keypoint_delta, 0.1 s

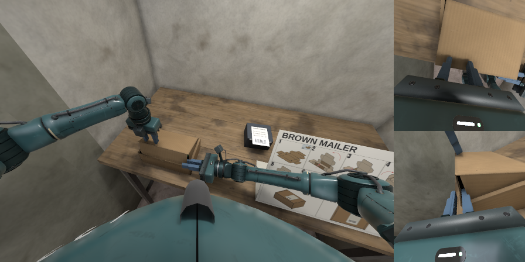R -44 538 306, -95 17 26, 29 21 93, 13. L -187 477 383, 2 100 7, 96 0 -30, 35. Base. Head 0 48. Camera 631, 0 74 67, 100 0 0

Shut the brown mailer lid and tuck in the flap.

R506499497500500500500500500 L500506497500500500500500500 B500500500 E499500
